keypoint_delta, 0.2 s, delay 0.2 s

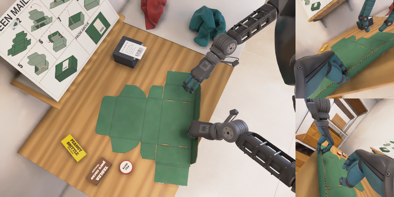R 157 1018 521, -33 91 -24, -63 -41 -66, 29, tips 15 26 123, 21 70 125, 4 72 125, -12 74 122. L 163 1080 345, -4 100 9, 97 6 -25, 1, tips 15 -36 125, 21 -52 126, 4 -51 126, -12 -52 122. Base. Camera 1138, -4 91 42, 100 4 0

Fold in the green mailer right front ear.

R563510528468491483452466497t500495501i500503501m500502501r500500500 L494503501495500500503500498t504467483i497524489m501508494r501509497 B500500500
